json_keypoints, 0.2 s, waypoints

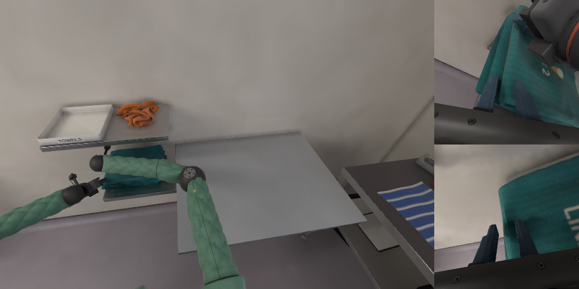R 943 376 79, 72 22 -66, 12 -97 -19, 28. L 799 372 69, 80 -18 -57, 12 -89 45, 28. Base. Camera 64 -172 966, 73 -9 -67, -10 -99 2
{"right": {"points": [857.5, 350.2, 158.3, 940.5, 400.0, 83.4, 946.3, 352.9, 74.1]}, "left": {"points": [703.1, 393.6, 137.1, 802.1, 350.8, 79.4, 796.5, 392.9, 58.1]}, "base": [0.0, 0.0, 0.000]}

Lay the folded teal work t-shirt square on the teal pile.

{"right": {"points": [853.9, 332.0, 162.7, 935.4, 382.7, 86.7, 941.7, 335.7, 77.5]}, "left": {"points": [706.3, 404.4, 140.7, 804.9, 363.2, 81.8, 799.5, 402.7, 62.0]}, "base": [-0.1, 0.5, 0.000]}
